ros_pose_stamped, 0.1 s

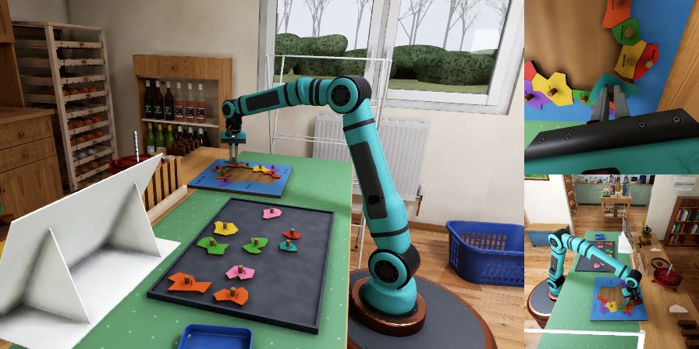R 736 -389 62, 0 0 -100, 97 23 0, 10. Camera 349 1089 527, 16 -93 -33, -98 -18 4
pose: {position: {x: 0.7361, y: -0.3892, z: 0.0623}, orientation: {x: -0.620, y: -0.785, z: 0.000, w: 0.002}}
gripper: {position: 0.0103}

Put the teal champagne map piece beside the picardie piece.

pose: {position: {x: 0.7357, y: -0.3892, z: 0.0527}, orientation: {x: -0.620, y: -0.785, z: 0.000, w: 0.002}}
gripper: {position: 0.0003}
